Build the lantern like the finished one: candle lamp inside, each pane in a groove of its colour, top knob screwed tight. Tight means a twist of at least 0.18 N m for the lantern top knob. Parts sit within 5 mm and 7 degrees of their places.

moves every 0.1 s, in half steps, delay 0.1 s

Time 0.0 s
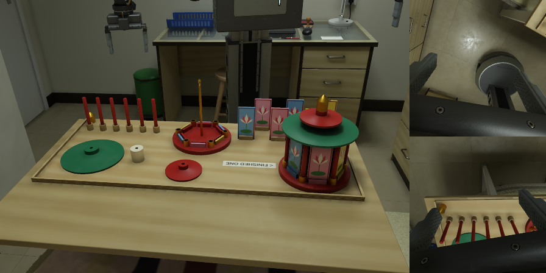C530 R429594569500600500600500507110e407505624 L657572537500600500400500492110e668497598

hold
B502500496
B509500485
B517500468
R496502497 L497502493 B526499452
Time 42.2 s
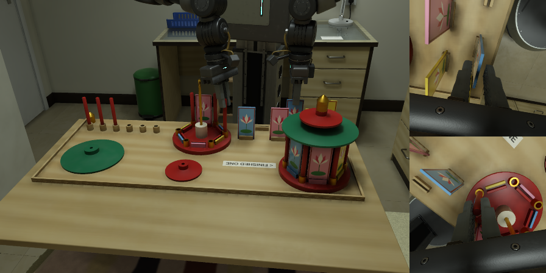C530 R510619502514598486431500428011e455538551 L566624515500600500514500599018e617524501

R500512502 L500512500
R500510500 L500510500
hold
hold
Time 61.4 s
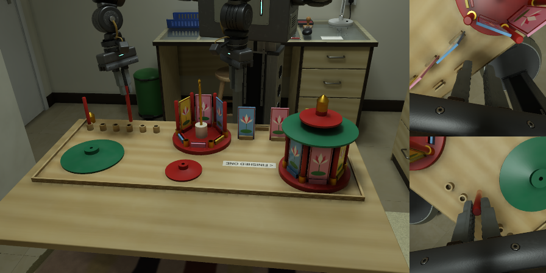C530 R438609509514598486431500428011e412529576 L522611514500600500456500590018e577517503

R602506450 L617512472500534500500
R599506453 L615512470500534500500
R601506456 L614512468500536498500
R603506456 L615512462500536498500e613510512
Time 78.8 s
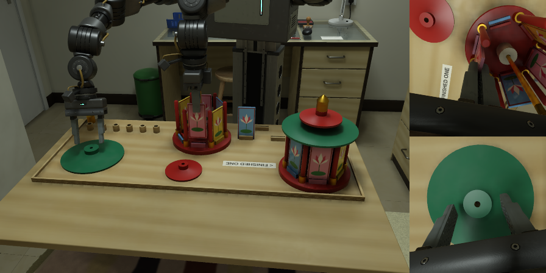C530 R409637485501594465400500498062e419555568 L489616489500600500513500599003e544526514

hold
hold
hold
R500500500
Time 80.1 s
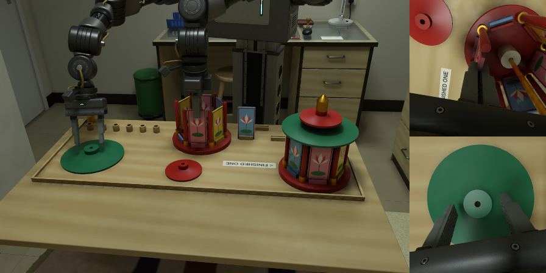C530 R409637485501594465400500498062e419555568 L489620489500600500514500599003e544529513

L500510500
L500510500
L500510500
hold
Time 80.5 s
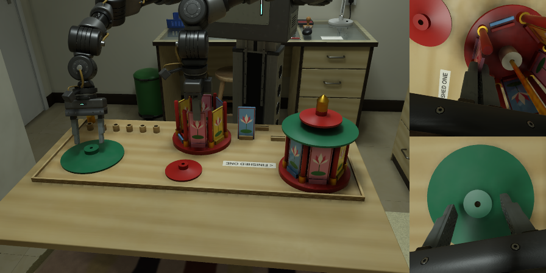C530 R409637485500594465400500498062e419555568 L489623489500600500514500599003e543531513

hold
hold
hold
hold
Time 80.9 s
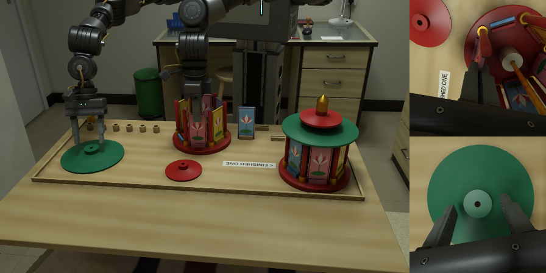C530 R409637485500594465400500498062e419555568 L489623489500600500514500599003e543531513

hold
hold
hold
hold
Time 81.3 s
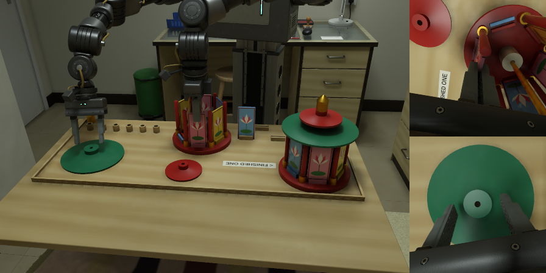C530 R409637485500594465400500498062e419555568 L489623489500600500514500599003e543531513

hold
L502500500500500500515
hold
hold
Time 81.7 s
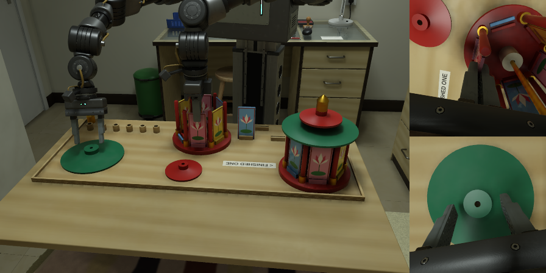C530 R409637485500594465400500498062e419555568 L489623489500600500514500599003e543531513

hold
hold
L500484500
L500462502
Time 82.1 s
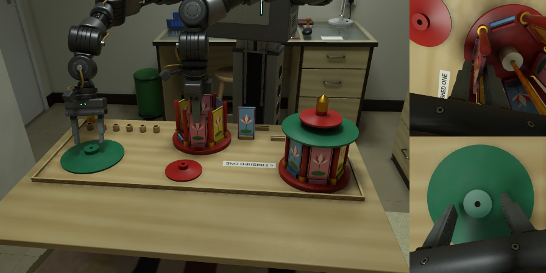C530 R409637485500594465400500498062e419555568 L489623489500600500514500599018e544531513

L509438505e516450504
L525426512e532436501
L555442522
L584472534
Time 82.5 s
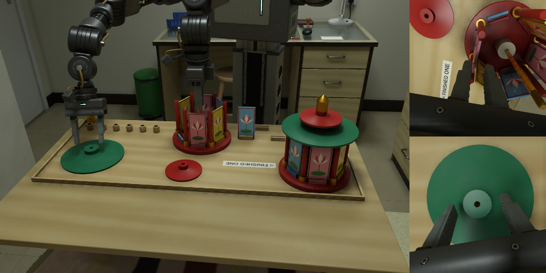C530 R409637485501594465400500498062e419555568 L492611490500600500514500599018e547523513

L605498541
L611510542
L609524544e600494468
L599538540
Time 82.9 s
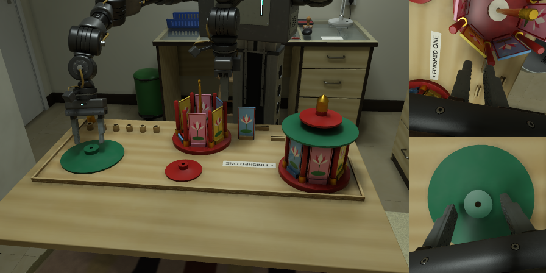C530 R409637485500594465400500498062e419555568 L512610498499600499514501599018e567516506

L578544533
L552540521
L525526510
hold
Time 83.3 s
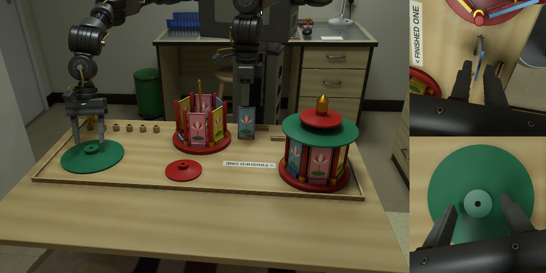C530 R409637485500594465400500498062e419555568 L526619504500600500514500599018e581520501

L502502502
hold
hold
L500516500
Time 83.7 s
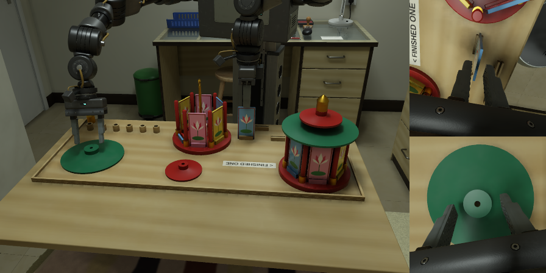C530 R409637485500594465400500498062e419555568 L527619504500600500514500599018e581520501

L500532500
L500540500500498500500
L500534500
L502520500
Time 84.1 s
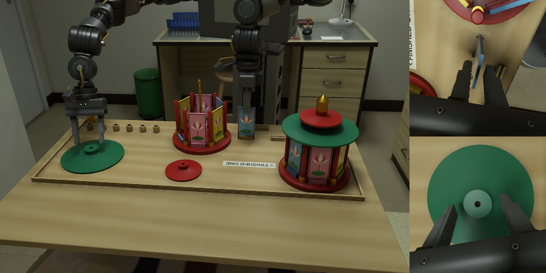C530 R409637485500594465400500498062e419555568 L527625504500600500513500599018e580524500

hold
hold
L500500502500500500482
hold
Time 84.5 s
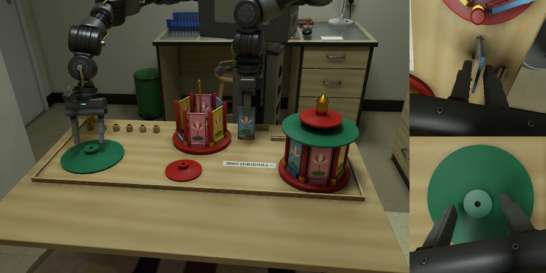C530 R409637485500594465400500498062e419555568 L527626504500600500513500599018e580526499

L500500500
hold
L500494500
L498476500500502500500
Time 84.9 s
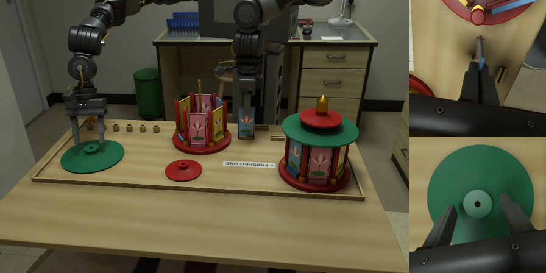C530 R409637485500594465400500498062e419555568 L527626504500600500513500599003e580526499

L496452501500504500500e505462511
L488420502500512500500e501438520
L479398505500522500500e496424530
L469384508500534500500
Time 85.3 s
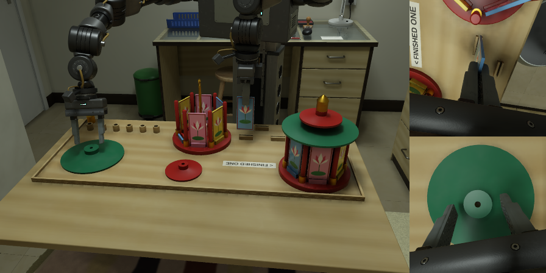C530 R409637485500594465400500498062e419555568 L525613504500600500521500598003e580515503

L462384509500538500500
L459386506500540500500
L455390506500540498500
L440398508500542500500e452436554
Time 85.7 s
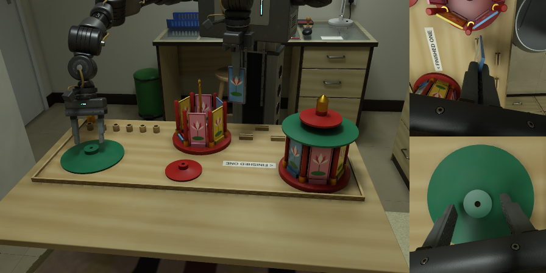C530 R409637485500594465400500498062e419555568 L518593506500600500543500590003e578504509

L426408510500540500500e435444559
L414418508500540500500e422454564
L407426503500540500500
L402448494498540500500
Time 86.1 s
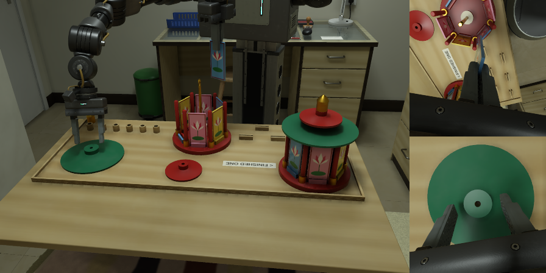C530 R409637485500594465400500498062e419555568 L503575507500600501566499575003e566493520

L399476488498540500500
L406520479500540502500
L419558470500540502500
L440588465500536502500
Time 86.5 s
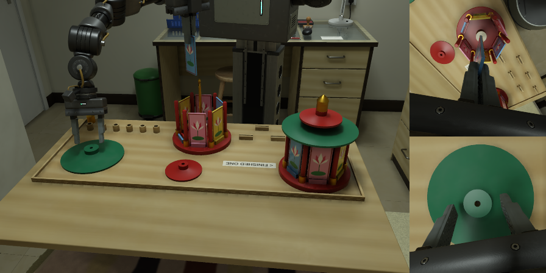C530 R409637485501594465400500498062e419555568 L484572505500600501584500554003e546494532

L460604466498530502500
L479614477500520502500
L492620487
L499622496e492586456
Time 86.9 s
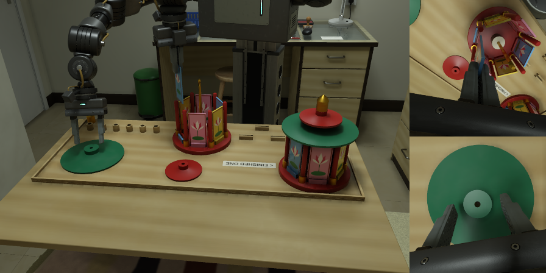C530 R409637485500594465400500498062e419555568 L476595499500600501593500537003e534512529

L502620498e493588461
L502598500e496572471
L502570500498500500500e497554481
L502536500
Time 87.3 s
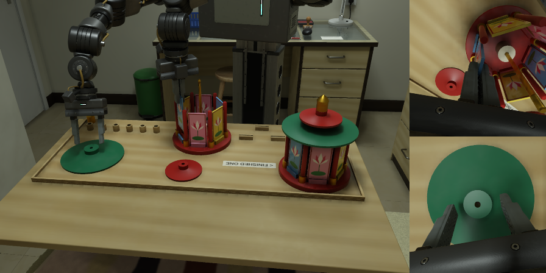C530 R409637484500594465400500498062e419555568 L476615499500600500593500537003e533526523

L502514500
hold
hold
hold
R502502500
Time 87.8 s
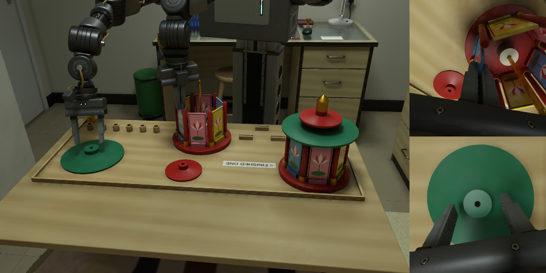C530 R409637485500594465400500498062e419555568 L477617499500600500593500537003e533528522

R502504498 L500500500
R502508498 L500504500
R502510498 L500508500
R502510500 L500512500
